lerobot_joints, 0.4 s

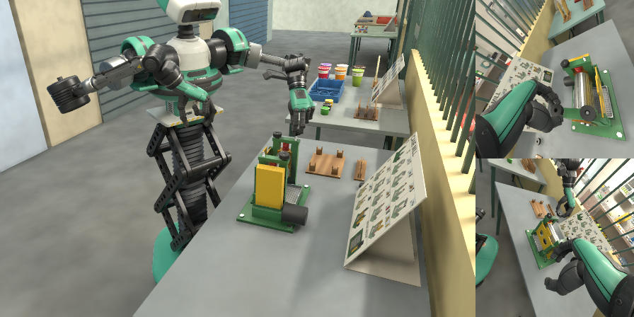R joints 66 71 -43 113 108 -80 -29, 415 -223 333, -1 0 -100, 35 94 0, 42, tips 15 18 124, 24 76 126, 6 76 125, -10 41 66, -21 39 59. L joints 71 52 -64 111 65 -69 27, 507 116 250, 0 -2 -100, -86 51 -1, 21, tips 14 -28 124, 23 -63 125, 6 -66 125, -10 -43 56, -22 -42 51. Torso joints 316. Base. Camera 1272 -757 706, -70 56 -44, 63 78 -1
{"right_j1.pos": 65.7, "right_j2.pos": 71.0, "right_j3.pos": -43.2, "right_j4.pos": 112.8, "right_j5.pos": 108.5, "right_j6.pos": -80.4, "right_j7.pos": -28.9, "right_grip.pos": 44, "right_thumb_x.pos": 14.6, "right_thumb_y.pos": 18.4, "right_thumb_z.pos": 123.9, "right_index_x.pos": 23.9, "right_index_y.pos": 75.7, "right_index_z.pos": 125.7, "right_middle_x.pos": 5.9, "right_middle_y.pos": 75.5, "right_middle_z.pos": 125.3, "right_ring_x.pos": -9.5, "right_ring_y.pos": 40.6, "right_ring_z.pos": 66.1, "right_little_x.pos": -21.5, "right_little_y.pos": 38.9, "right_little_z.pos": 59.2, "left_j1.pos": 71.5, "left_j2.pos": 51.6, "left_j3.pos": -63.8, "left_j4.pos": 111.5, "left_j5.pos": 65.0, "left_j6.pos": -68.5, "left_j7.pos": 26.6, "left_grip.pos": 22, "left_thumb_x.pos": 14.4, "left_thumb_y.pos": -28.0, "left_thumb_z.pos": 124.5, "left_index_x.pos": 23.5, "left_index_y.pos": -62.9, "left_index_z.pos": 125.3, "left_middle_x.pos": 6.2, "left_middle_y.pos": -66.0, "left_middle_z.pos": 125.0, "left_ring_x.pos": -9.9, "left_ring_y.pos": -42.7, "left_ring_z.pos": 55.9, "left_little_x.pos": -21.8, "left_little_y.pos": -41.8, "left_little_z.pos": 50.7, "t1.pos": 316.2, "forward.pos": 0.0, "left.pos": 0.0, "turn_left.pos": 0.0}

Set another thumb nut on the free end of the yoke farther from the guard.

{"right_j1.pos": 65.7, "right_j2.pos": 71.0, "right_j3.pos": -43.2, "right_j4.pos": 112.8, "right_j5.pos": 108.5, "right_j6.pos": -80.4, "right_j7.pos": -28.9, "right_grip.pos": 44, "right_thumb_x.pos": 14.7, "right_thumb_y.pos": 18.1, "right_thumb_z.pos": 123.9, "right_index_x.pos": 23.9, "right_index_y.pos": 75.6, "right_index_z.pos": 125.7, "right_middle_x.pos": 5.9, "right_middle_y.pos": 75.5, "right_middle_z.pos": 125.2, "right_ring_x.pos": -9.6, "right_ring_y.pos": 40.6, "right_ring_z.pos": 66.3, "right_little_x.pos": -21.3, "right_little_y.pos": 38.9, "right_little_z.pos": 59.3, "left_j1.pos": 70.2, "left_j2.pos": 51.8, "left_j3.pos": -63.5, "left_j4.pos": 109.1, "left_j5.pos": 69.6, "left_j6.pos": -65.4, "left_j7.pos": 17.3, "left_grip.pos": 7, "left_thumb_x.pos": 14.5, "left_thumb_y.pos": -38.4, "left_thumb_z.pos": 122.4, "left_index_x.pos": 22.7, "left_index_y.pos": -58.7, "left_index_z.pos": 124.2, "left_middle_x.pos": 6.1, "left_middle_y.pos": -59.9, "left_middle_z.pos": 122.9, "left_ring_x.pos": -10.3, "left_ring_y.pos": -42.3, "left_ring_z.pos": 56.2, "left_little_x.pos": -21.3, "left_little_y.pos": -41.5, "left_little_z.pos": 50.8, "t1.pos": 316.2, "forward.pos": 0.0, "left.pos": -0.1, "turn_left.pos": 0.0}
